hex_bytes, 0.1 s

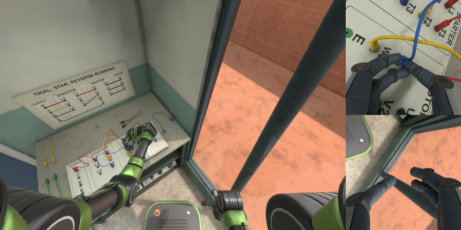R 221 856 89, 6 90 43, 16 -43 89, 24, tips 0 -21 145, 12 20 147, -12 20 146. L -305 862 387, -48 82 -31, -81 -28 52, 0, tips 0 9 144, 12 -11 145, -12 4 140. Base. Head 0 53. Camera 1716, 0 80 61, 100 0 0

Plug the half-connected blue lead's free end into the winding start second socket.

800800800800800800CF5800800800800800800800800800800800800800800800FFF800800800800800800800800800800800800800800
